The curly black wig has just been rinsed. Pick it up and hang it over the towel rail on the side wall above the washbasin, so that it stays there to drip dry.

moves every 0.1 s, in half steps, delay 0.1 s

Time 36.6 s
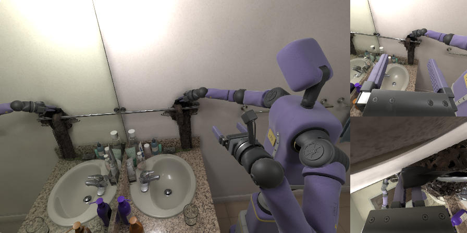C535 R501660524427550547542587473009e586632476 L535591362475507597597507524068e576631295

hold
hold
hold
hold
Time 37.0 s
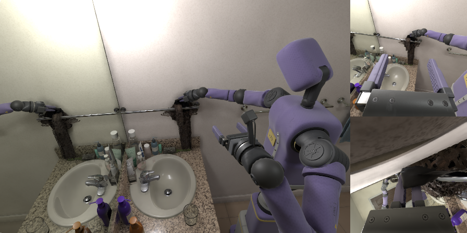C535 R501660524427550547542587473009e586632476 L535591362475507597597507524068e576631295

hold
hold
hold
hold
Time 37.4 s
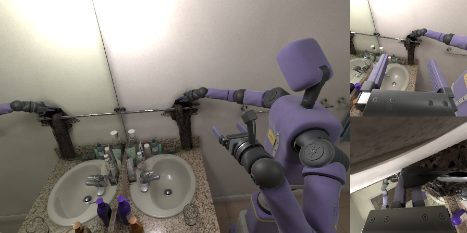C535 R501660524427550547542587473009e586632476 L535591362475507597597507524068e576631295

hold
hold
hold
hold
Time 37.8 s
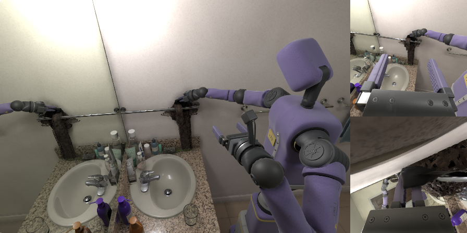C535 R501660524427550547542587473009e586632476 L535591362475507597597507524068e576631295

hold
hold
hold
hold
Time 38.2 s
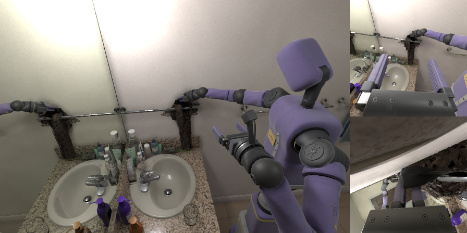C535 R501660524427550547542587473009e586632476 L535591362475507597597507524068e576631295

hold
hold
hold
hold
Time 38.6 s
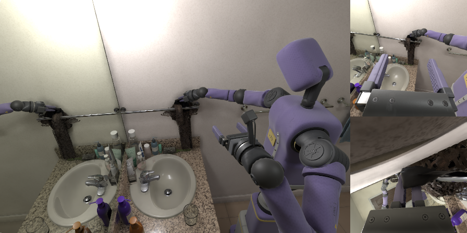C535 R501660524427550547542587473009e586632476 L535591362475507597597507524068e576631295

hold
hold
hold
hold
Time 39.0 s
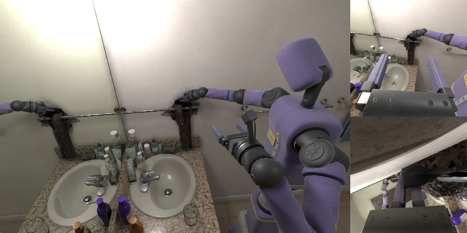C535 R501660524427550547542587473009e586632476 L535591362475507597597507524068e576631295

hold
hold
hold
R506482496500502502500
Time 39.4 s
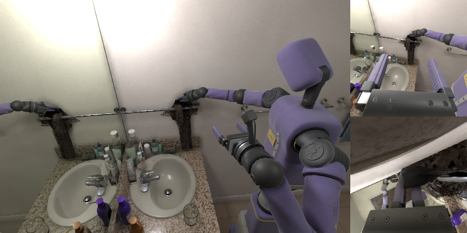C535 R501660524427550547542587473009e586632476 L535591362475507597597507524068e576631295

R506462496502502504500
R504434496506500508500
R504412496509498512500
R504396496509500514500e506480510
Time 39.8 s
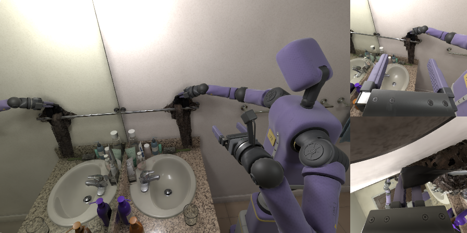C535 R501650524426545549538589475009e588630478 L535591362475507597597507524068e576631295

R504390496509500516500e500482506
R504388496511500515500
R504388496511500515500
R504388494511500515500
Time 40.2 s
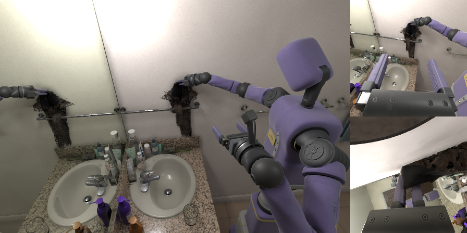C535 R501627524421534552528594481009e590625480 L535591362475507597597507524068e576631295

R504390492511500515500
R504388492511500515500
R504388490511500513500
R504388490509500514500
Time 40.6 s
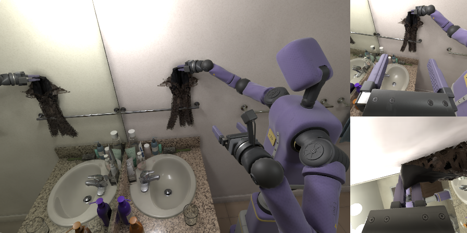C535 R501603523419522554518598488009e588619481 L535591362475507597597507524068e576631295

R504390490509500516500
R503390488511500515500
R505388488511500515500
R506392490511500515500
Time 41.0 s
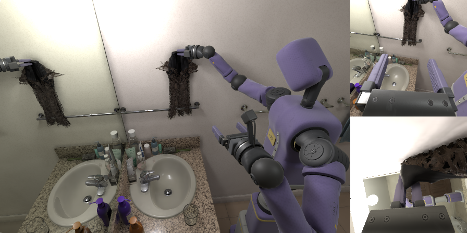C535 R501579521417511555509599494009e580612479 L535591362475507597597507524068e576631295

R506402490511500513500
R506426492506500510500
R506450494504500508500
R506474496
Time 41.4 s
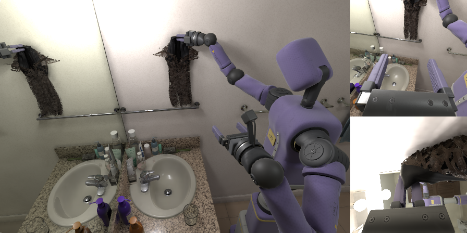C535 R501561520416502555501600499009e574602475 L535591362475507597597507524068e576631295

hold
hold
R504498496
hold
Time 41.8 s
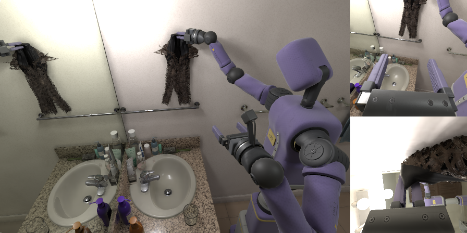C535 R501559520416500555500600500009e573600474 L535591362475507597597507524068e576631295

hold
hold
hold
hold
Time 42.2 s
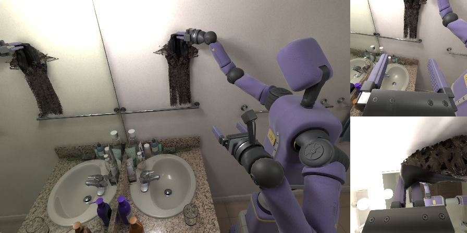C535 R501559520416500555500600500009e573600474 L535591362475507597597507524068e576631295

hold
hold
hold
hold
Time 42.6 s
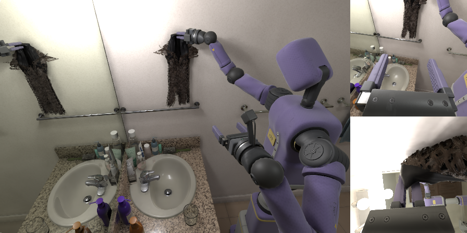C535 R501559520416500555500600500009e573600474 L535591362475507597597507524068e576631295

hold
hold
hold
hold
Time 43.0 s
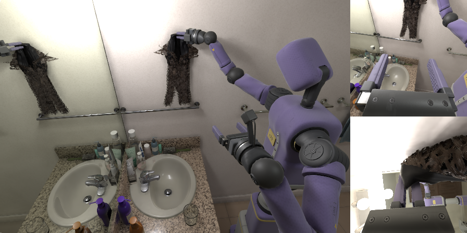C535 R501559520416500555500600500009e573600474 L535591362475507597597507524068e576631295

hold
hold
hold
hold
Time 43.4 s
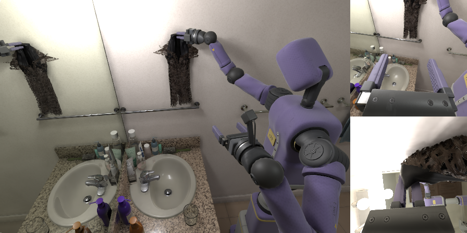C535 R501559520416500555500600500009e573600474 L535591362475507597597507524068e576631295

hold
hold
hold
hold
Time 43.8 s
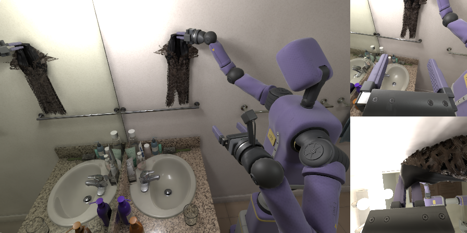C535 R501559520416500555500600500009e573600474 L535591362475507597597507524068e576631295

hold
hold
hold
hold
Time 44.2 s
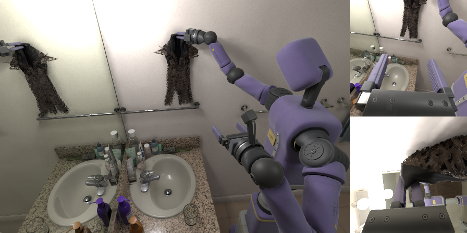C535 R501559520416500555500600500009e573600474 L535591362475507597597507524068e576631295

hold
hold
hold
hold
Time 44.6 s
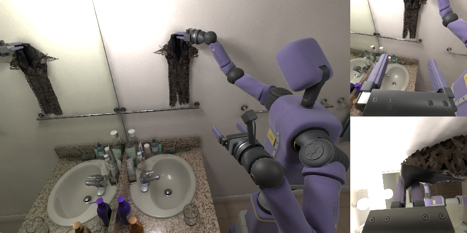C535 R501559520416500555500600500009e573600474 L535591362475507597597507524068e576631295

hold
hold
R504512496500500500500
R504530496498500496500
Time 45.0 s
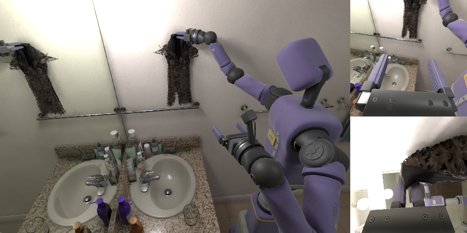C535 R501560520416500555500600499008e573600474 L535591362475507597597507524068e576631295

R504552496496500494500
R506570496496500492500
R504576496494500490500
R504578496494500490500e516536509
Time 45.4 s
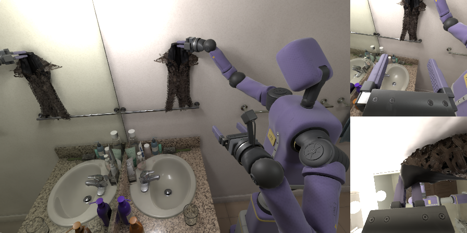C535 R501573520417506555505600496009e577608477 L535591362475507597597507524068e576631295

R504578496494500490500e518536507
R504574496494500490500
R504558496496500492500
R506538496496500494500
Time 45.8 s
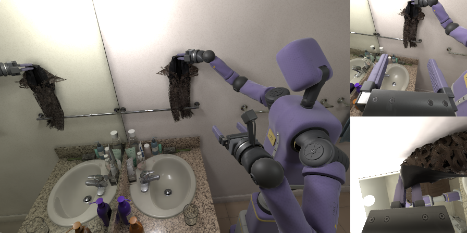C535 R501590520417515554512599492009e583615480 L535591362475507597597507524068e576631295

R506518496
hold
hold
hold
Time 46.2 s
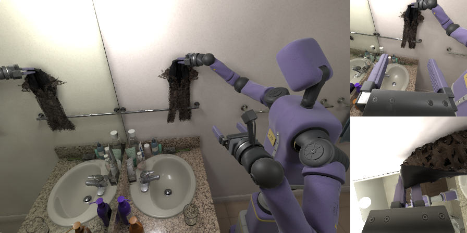C535 R501593520418517554514599490009e585617480 L535591362475507597597507524068e576631295

hold
hold
hold
hold
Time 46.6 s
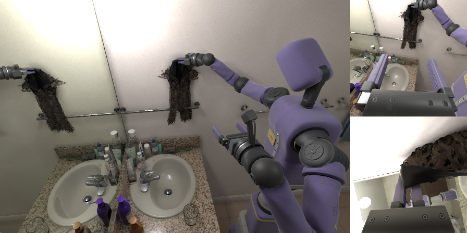C535 R501593520418517554514599490009e585617480 L535591362475507597597507524068e576631295

hold
hold
hold
hold
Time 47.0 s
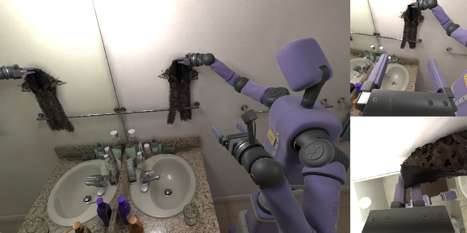C535 R501593520418517554514599490009e585617480 L535591362475507597597507524068e576631295

hold
hold
hold
hold
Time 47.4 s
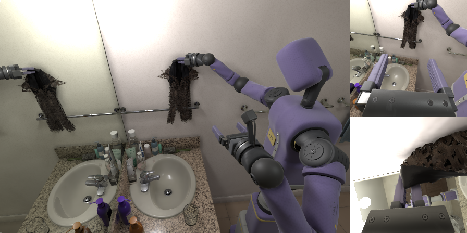C535 R501593520418517554514599490009e585617480 L535591362475507597597507524068e576631295

hold
hold
hold
hold
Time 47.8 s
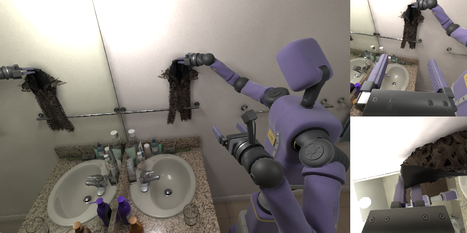C535 R501593520418517554514599490009e585617480 L535591362475507597597507524068e576631295

hold
hold
hold
hold
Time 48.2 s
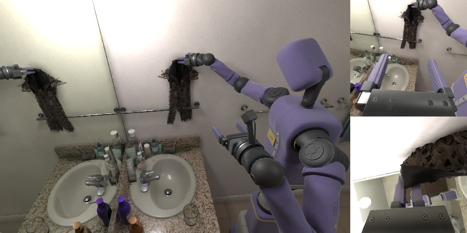C535 R501593520418517554514599490009e585617480 L535591362475507597597507524068e576631295

hold
hold
hold
hold
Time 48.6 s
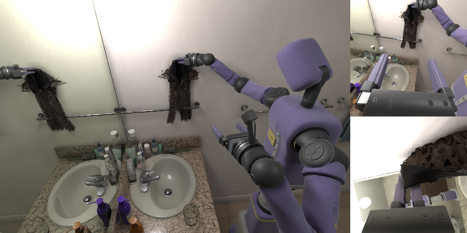C535 R501593520418517554514599490009e585617480 L535591362475507597597507524068e576631295

hold
hold
hold
hold
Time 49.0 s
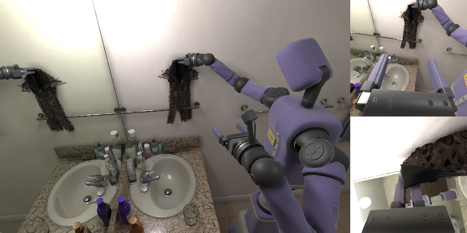C535 R501593520418517554514599490009e585617480 L535591362475507597597507524068e576631295

hold
hold
hold
hold
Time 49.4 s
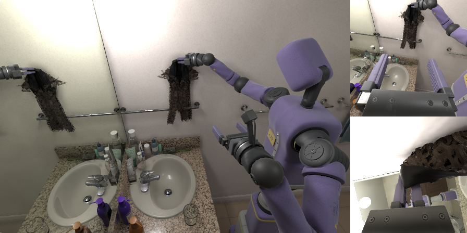C535 R501593520418517554514599490009e585617480 L535591362475507597597507524068e576631295

hold
hold
hold
hold
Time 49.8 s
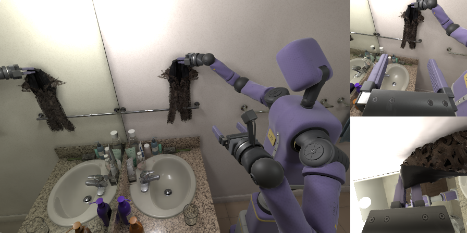C535 R501593520418517554514599490009e585617480 L535591362475507597597507524068e576631295

hold
hold
hold
hold
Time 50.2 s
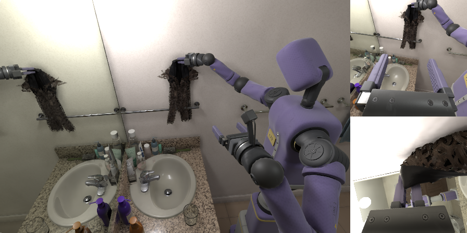C535 R501593520418517554514599490009e585617480 L535591362475507597597507524068e576631295

hold
hold
hold
hold
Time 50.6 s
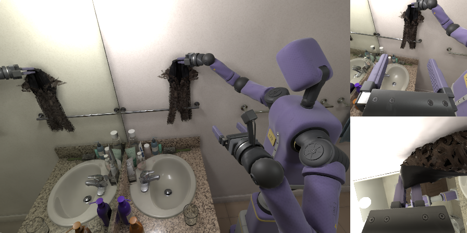C535 R501593520418517554514599490009e585617480 L535591362475507597597507524068e576631295

hold
hold
hold
hold
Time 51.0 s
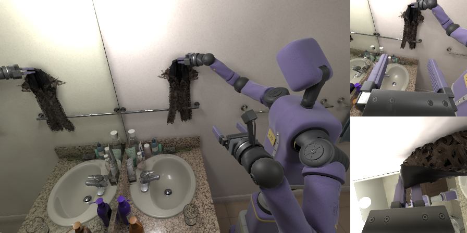C535 R501593520418517554514599490009e585617480 L535591362475507597597507524068e576631295

hold
hold
hold
hold
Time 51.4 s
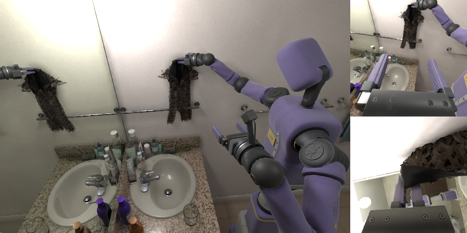C535 R501593520418517554514599490009e585617480 L535591362475507597597507524068e576631295

hold
hold
hold
hold
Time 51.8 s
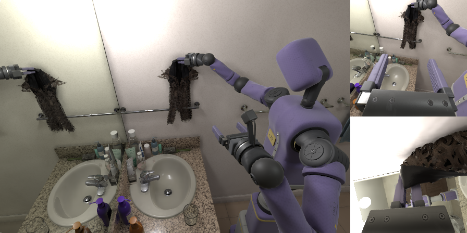C535 R501593520418517554514599490009e585617480 L535591362475507597597507524068e576631295

hold
hold
hold
hold
hold
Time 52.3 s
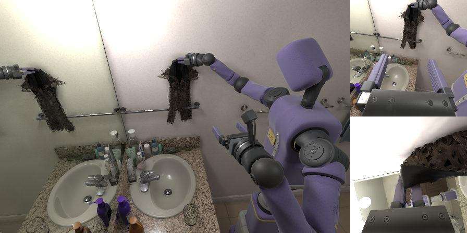C535 R501593520418517554514599490009e585617480 L535591362475507597597507524068e576631295

hold
hold
hold
hold
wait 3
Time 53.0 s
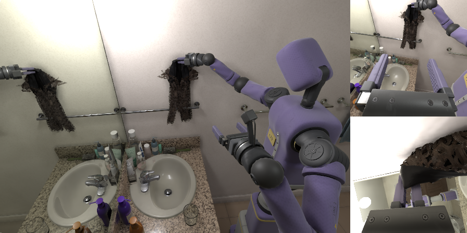C535 R501593520418517554514599490009e585617480 L535591362475507597597507524068e576631295

hold
hold
hold
hold
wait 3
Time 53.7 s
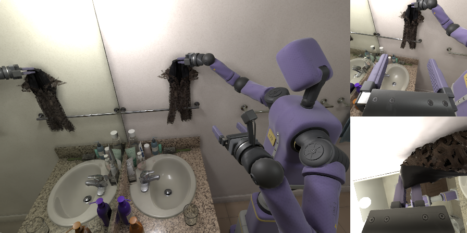C535 R501593520418517554514599490009e585617480 L535591362475507597597507524068e576631295

hold
R504514498500500498500
R504532500498500494500
R504552504496500492500
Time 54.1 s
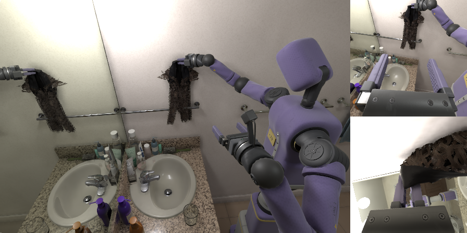C535 R501596520418518554515598490009e585617480 L535591362475507597597507524068e576631295

R504568506494500490500
R504578506494500490500
R504580506494500490500
R504578504494500490500
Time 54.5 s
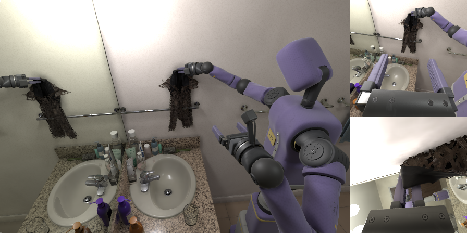C535 R501611522419526553522597486009e589620481 L535591362475507597597507524068e576631295

R504578502493500488500
R504576502493500488500
R506574502494500490500
R506570500494500490500
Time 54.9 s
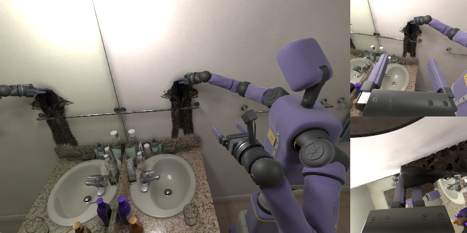C535 R500629524422535551529594481008e590623481 L535591362475507597597507524068e576631295

R506568498494500490500
R506570498494500490500
R506570498494500490500
R504570498494500490500
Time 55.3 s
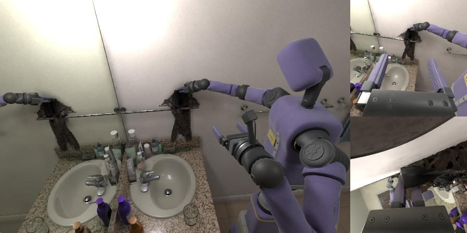C535 R501645524424543549536590476008e589627479 L535591362475507597597507524068e576631295

R504566498496502492500
R504554498496502492500
R504538496496500494500
R506518496
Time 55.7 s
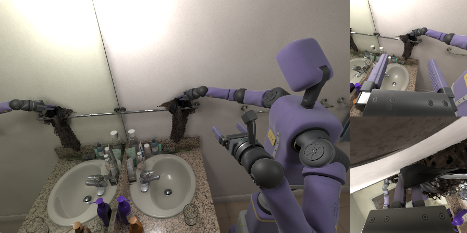C535 R501659524427549548541587473008e587631477 L535591362475507597597507524068e576631295

R506504498
hold
hold
hold
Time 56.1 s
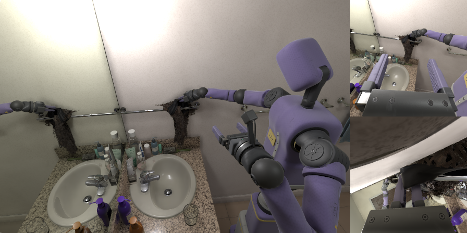C535 R501661524427550547541587472008e586632476 L535591362475507597597507524068e576631295

hold
hold
hold
hold
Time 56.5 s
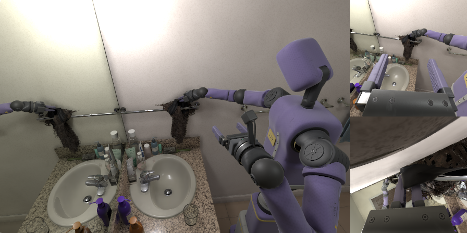C535 R501660524427550547541587472008e586632476 L535591362475507597597507524068e576631295

hold
hold
hold
hold
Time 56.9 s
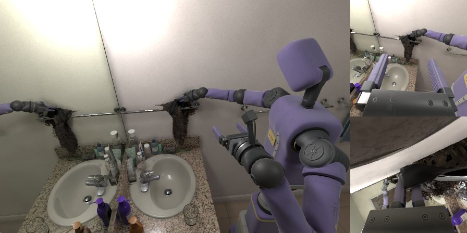C535 R501660524427550547541587472008e586632476 L535591362475507597597507524068e576631295

hold
hold
hold
hold
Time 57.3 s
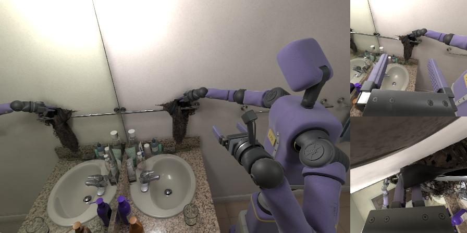C535 R501660524427550547541587472008e586632476 L535591362475507597597507524068e576631295

hold
hold
hold
hold
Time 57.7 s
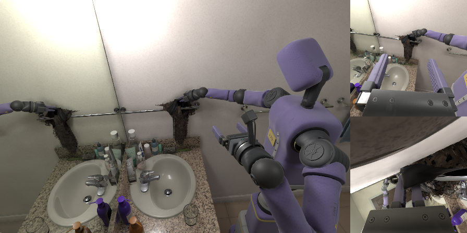C535 R501660524427550547541587472008e586632476 L535591362475507597597507524068e576631295

hold
hold
hold
hold
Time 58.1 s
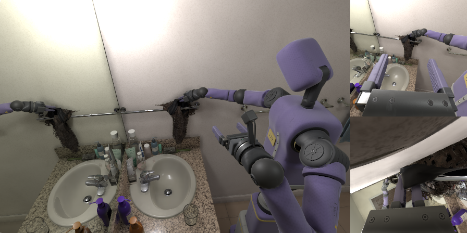C535 R501660524427550547541587472008e586632476 L535591362475507597597507524068e576631295

hold
hold
hold
hold
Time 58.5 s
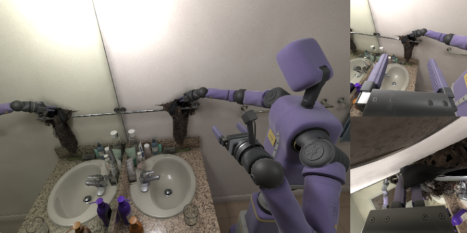C535 R501660524427550547541587472008e586632476 L535591362475507597597507524068e576631295

hold
hold
hold
hold
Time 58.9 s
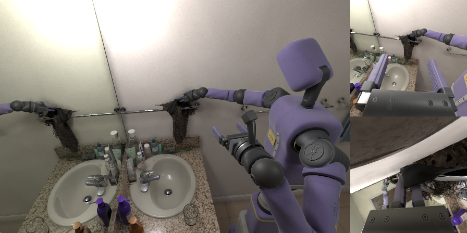C535 R501660524427550547541587472008e586632476 L535591362475507597597507524068e576631295

hold
hold
hold
hold
